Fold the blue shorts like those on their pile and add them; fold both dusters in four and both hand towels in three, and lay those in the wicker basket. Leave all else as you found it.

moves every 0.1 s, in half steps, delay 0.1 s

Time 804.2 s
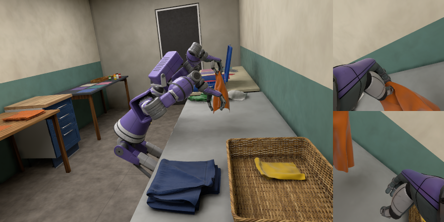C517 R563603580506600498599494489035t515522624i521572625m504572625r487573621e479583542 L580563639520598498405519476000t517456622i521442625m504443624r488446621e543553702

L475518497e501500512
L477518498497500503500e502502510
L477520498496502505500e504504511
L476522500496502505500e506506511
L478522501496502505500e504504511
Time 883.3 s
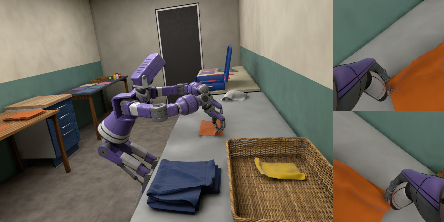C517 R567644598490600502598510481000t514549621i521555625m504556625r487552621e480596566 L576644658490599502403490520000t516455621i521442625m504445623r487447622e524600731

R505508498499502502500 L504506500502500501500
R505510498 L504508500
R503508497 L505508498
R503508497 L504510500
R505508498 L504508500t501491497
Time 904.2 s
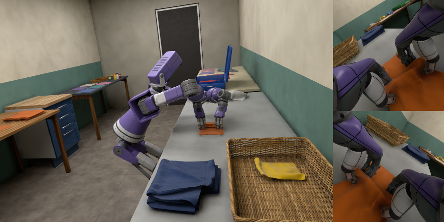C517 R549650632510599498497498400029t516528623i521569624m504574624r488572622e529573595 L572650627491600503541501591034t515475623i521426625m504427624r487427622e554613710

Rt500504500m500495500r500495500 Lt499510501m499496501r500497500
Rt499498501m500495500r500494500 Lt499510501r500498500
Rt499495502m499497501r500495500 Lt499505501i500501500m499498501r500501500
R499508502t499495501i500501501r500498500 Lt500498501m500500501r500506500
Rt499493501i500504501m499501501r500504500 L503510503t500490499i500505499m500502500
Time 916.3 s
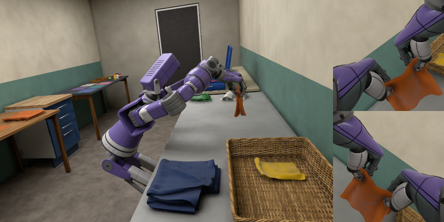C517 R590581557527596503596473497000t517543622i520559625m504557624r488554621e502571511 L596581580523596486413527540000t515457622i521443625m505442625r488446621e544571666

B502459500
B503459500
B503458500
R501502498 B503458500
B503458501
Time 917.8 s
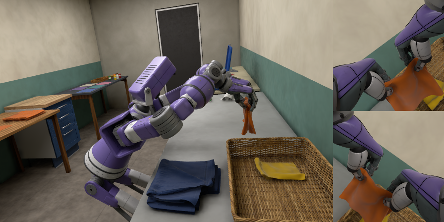C517 R582582496527596503596473497000t517543622i520559625m504557624r488554621e494571449 L588581518523596486413527540000t515457622i521443625m505442625r488446621e536571604

B502471501
B502473500
B502475500
B501478500
B501479500
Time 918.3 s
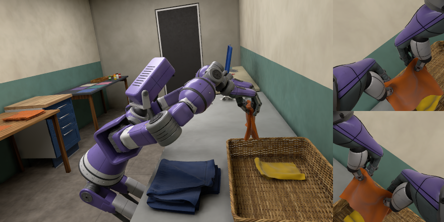C517 R581582482527596503596473497000t517543622i520559625m504557624r488554621e493571435 L586581504523596486412527540000t515457622i521443625m505442625r488446621e534571589

B501482500
B501484500
B501486500
B501489500
B501491500
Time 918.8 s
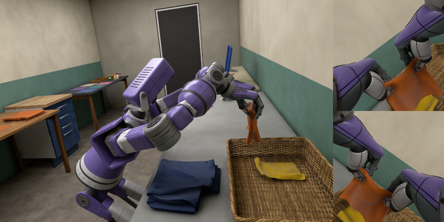C517 R579582473527596503596473497000t517543622i520559625m504557624r488554621e491571426 L585581496523596486412527540000t515457622i521443625m504442625r488446621e533571580

B501494500
B500496500
hold
hold
hold
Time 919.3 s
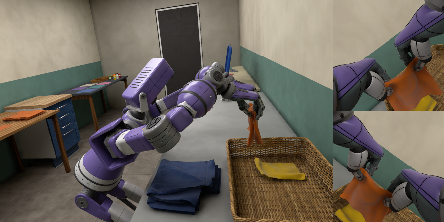C517 R579582471527596503596473497000t517543622i520559625m504557624r488554621e491571423 L585581493523596486412527540000t515457622i521443625m505442625r488446621e532571577

hold
hold
hold
hold
hold
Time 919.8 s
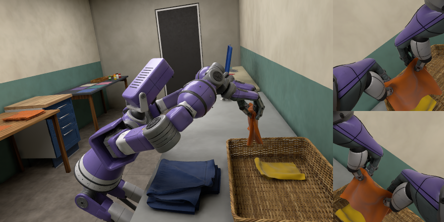C517 R579582471527596503596473497000t517543622i520559625m504557624r488554621e491571423 L585581493523596486412527540000t515457622i521443625m505442625r488446621e532571577

hold
hold
hold
hold
hold
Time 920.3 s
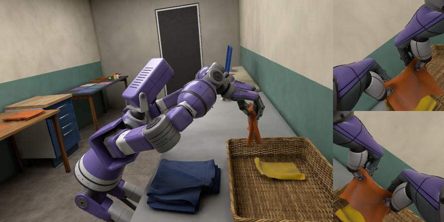C517 R579582471527596503596473497000t517543622i520559625m504557624r488554621e491571423 L585581493523596486412527540000t515457622i521443625m504442625r488446621e532571577

hold
hold
hold
hold
hold
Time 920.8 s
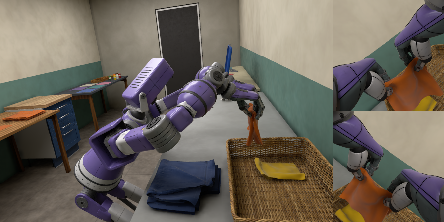C517 R579582471527596503596473497000t517543622i520559625m504557624r488554621e491571423 L585581493523596486412527540000t515457622i521443625m505442625r488446621e532571577

hold
R504500500 L504500500
R510500498 L510500498
R520502496499500497500 L518502495499500497500
R529504494498498495500 L527502493498500495500
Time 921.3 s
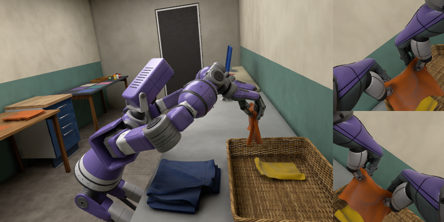C517 R580581471527596503596473497000t517543622i520559625m504557624r488554621e491571423 L586581493523596486413527540000t515457622i521443625m505442625r488446621e532572577

R537506491499498493500 L536506492499498493500
R545508488500498491500 L542508491497498492500
R548510487498500490500 L544510490497498492500
R547512489498500490500 L544512490497498492500
R544514490498498490500 L544514490498498490500
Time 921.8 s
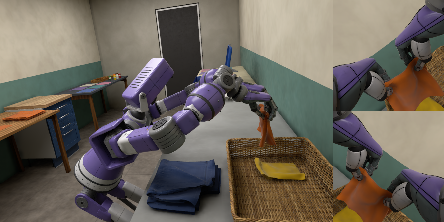C517 R592584468533594502594467498000t517543622i520559625m504557624r488554621e495574425 L597583491530594484414533538000t515457622i521442625m504442625r488446621e533574573

R543516489498498490500 L542516491498498490500
R539518492498498490500 L537518491497500492500
R538518493500498491500 L536518492497500492500e502508490
R536520492499500493500 L536520494497498492500
R535520492498500495500 L534522493499498493500
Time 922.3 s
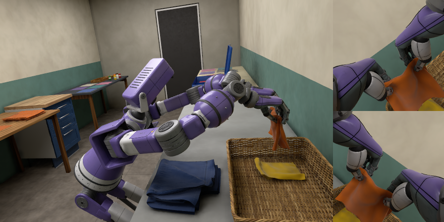C517 R603588466541591502591459501000t517543622i520559625m504557624r488554621e499578428 L607588489537591483416540537000t515457622i521442625m504442625r488446621e535578569

R532526493498500495500 L532528493498500495500
R532530493498500495500 L532532493498500495500
R529534494500500496500 L529534494498500495500
R529538494500500496500 L527536495500500496500
R527542493500500496500 L527540495500500496500
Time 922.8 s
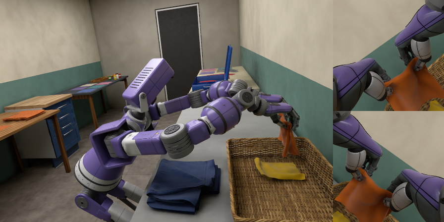C517 R611595464544590501590456501000t517543622i520559625m504557624r488554621e502582431 L616595487541589482418545536000t515457622i521442625m504442625r488446621e536582566

R525546494498500495500 L527546495500500496500
R522546495498500495500 L524546496498500495500
R521548497500500496500 L522548495
R517542497500500496500 L517542497499500497500
R512536497 L512536497499500497500
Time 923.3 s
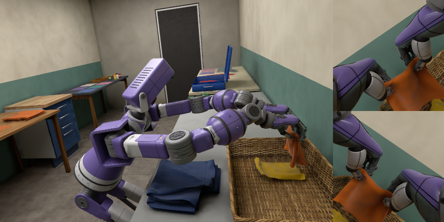C517 R618607463548588500588452502000t517543622i520559625m504557624r488554621e505589432 L622607486544588481420548536000t515457622i521442625m504442625r488446621e536589563

R508522497 L507522499
R504514500 L504514500499500497500
hold
hold
hold
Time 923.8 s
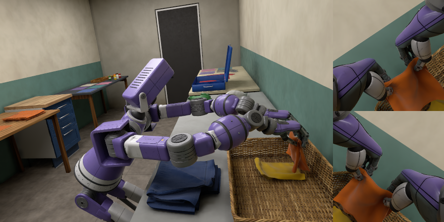C517 R619612462549587500587451502000t517543622i520559625m504557624r488554621e505592433 L624612485546587481421549536000t515457622i521442625m504442625r488446621e537593562

hold
hold
R501500498
hold
hold
hold
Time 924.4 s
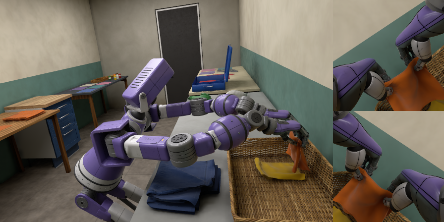C517 R619612462549587500587451502000t517543622i520559625m504557624r488554621e506592433 L624612485546587481421549536000t515457622i521442625m504442625r488446621e537593562

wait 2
R502502501 L503502499
R504504500 L505506498
R508510497 L508510497
R511514496501500498500 L511514496
R512518499 L512516497
R512520499 L512520499
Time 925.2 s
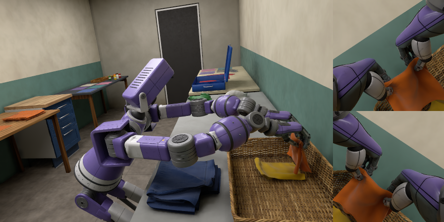C517 R621614462549587500587451502000t517543622i520559625m504557624r488554621e506593434 L625614485545587481421549536000t515457622i521442625m504442625r488446621e537594561

R507518499 L506518501502498501500e499500493
R501518498500502500500 L502518501
R491514500 L491512500501500503500
R483512503499500502500 L483512503
R478508505501500503500 L478510505
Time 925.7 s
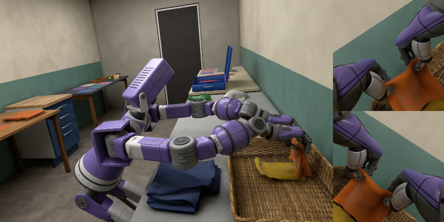C517 R622618462549587500587451501000t517543622i520559625m504557624r488554621e507595434 L626618485545588482420548536000t515457622i521442625m504442625r488446621e536595559

R473510505501500503500 L473510505501500503500
R472510505500500504500 L473510507500500504500
R473512505 L473510507500500504500
R475512506500500504500 L475512506500500504500
R478514505502500505500 L479512503502500505500
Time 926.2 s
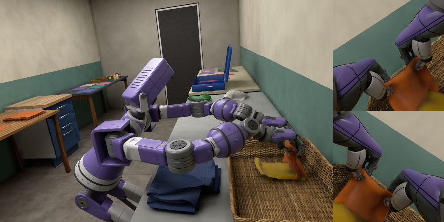C517 R615621463547588500588453501000t517543622i520559625m504557624r488554621e503596429 L620621486542589482419546536000t515457622i521442625m504442625r488446621e537597566

R479512503501500507500 L480514504501500507500
R480514504501500507500 L479514503501500507500
R480514506501500507500 L480514506501500507500
R480516504501500507500 L480514504501500507500e499496511
R480514504502500505500 L480516504501500507500
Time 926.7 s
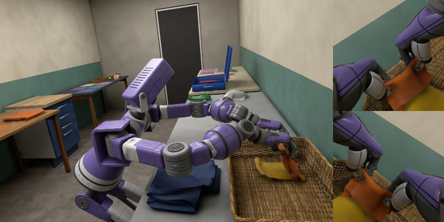C517 R609625464542591501591458500000t517543622i520559625m504557624r488554621e501597426 L613625488537591483416541536000t515457622i521442625m504442625r488446621e537598570

R481514502502500505500 L481516502502500505500
R483518503501498507500 L481520502504500506500
R483518503503500508500 L483518503503500508500
R482518505503500508500 L485516504501500507500
R485518504501500507500 L485518504501500507500
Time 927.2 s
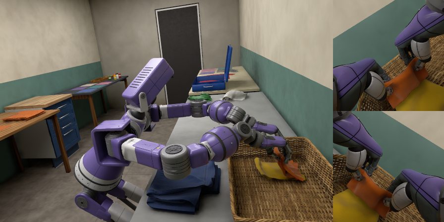C517 R604629465537593502593463500000t517543622i520559625m504557624r488554621e499598424 L609629488532593484414536537000t515457622i521443625m504442625r488446621e537599572

R485520504501500507500 L485520504501500507500
R485522504501500507500 L485520504501500507500
R486520502501500507500 L486520502501500507500
R488520503501500507500 L486520502501500507500
R488520503501500507500 L488520503501500507500
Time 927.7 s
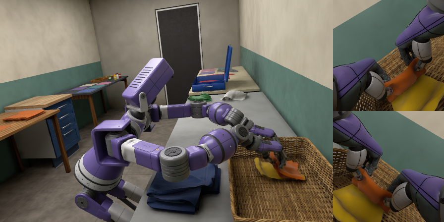C517 R600634466531595504595469499000t517543622i520559625m504557624r488554621e498599423 L604634489526595485412530537000t515457622i521443625m504442625r488446621e537601574

R488520503501500507500 L488518503501500507500
R490516502501500507500 L490516502502500505500
R493514501502500505500 L493514501502500505500
R496510500 L495512502
R497506501 L496506500501500503500
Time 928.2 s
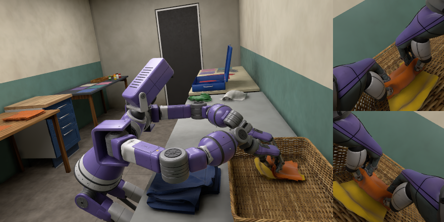C517 R597639467525597505597475499000t517543622i520559625m504557624r488554621e498600423 L601639490521597486411525537000t515457622i521443625m504442625r488446621e537602574

hold
L500500500
R500500500
hold
Rt500511496 Lt501489496i500509497m500504498
R500500500499500502500t499509497i500491497m500497499 Lt501492497i500507497
Rt499508497i500492497 L502500501t501493498i500506498m500503499
Rt499505498i500494498m500499500r500501500 L503500499t501497499i499504498m500502499r500499500
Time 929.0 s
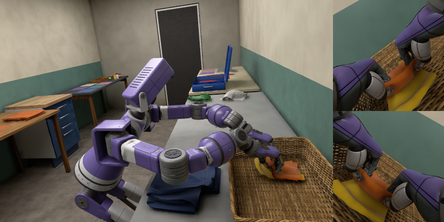C517 R596640467525597505597475499000t517543623i520559625m504557624r488554621e498600423 L601640490520597487410523537000t515457622i521443625m504442625r488446621e537603574

R503500499502500501500t498497500i500499499m500501500r500505500 L503498499t500504501i499500500m500499500r500495500
Rt498490502i501503500m500504501r500508500 Lt500510501i500496500m500496500r500492500
R501498498499498502500r500506500 Lt500509502i500497501m500497501r500494500
R500498500499498502500t499489502i500506501m500506501r500507500 L502500501499500502500t500510501i500493500m500494500r500493500
Rt500496500i500502500m500502500r500502500 L503500499t500504500i500497500m500498500r500497500
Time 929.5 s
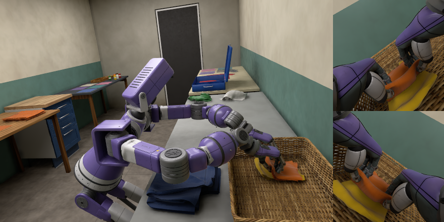C517 R597640467523597505597476499010t515535624i521560625m504560625r488561621e498600423 L601640490520597487410523537011t515465624i521440625m504439625r488440621e537602574

R503500499t500494500i500505500m500505500r500506500 L503500499t500506500i500494500m500495500r500494500
R503500499t500499500i500501500m500501500r500501500 Lt500502500i500498500m500498500r500498500
R502500501501500503500t500494500i500506500m500506500r500506500 L500500500500502500500t500506500i500494500m500494500r500494500
Rt500498500i500502500m500502500r500502500 L503500499t500502500i500498500m500498500r500498500
R503498499t500493500i500507500m500507500r500507500 Lt500506500i500494500m500494500r500494500
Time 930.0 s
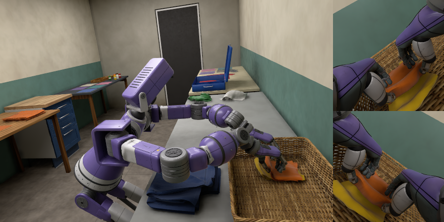C517 R597640467522597505597478500023t515528625i521566625m504566626r488566621e498600424 L602640490519597486410523538024t515472624i521434625m504434625r488433621e537602574

Rt500498500i500502500m500501500r500501500 Lt500503500i500498500m500498500r500498500
R496498500499500502500t500496500i500504500m500504500r500504500 L496498500499500502500t500504500i500496500m500496500r500496500
R489500504500500504500i500501500m500501500r500501500 L490498502500500504500e500492504
R480500504501500507500t500497500i500503500m500503500r500503500 L482498505501500507500t500503500i500497500m500497500r500497500e500488509
R473498505502500510500e493486492 L473498507503500508500i500498500
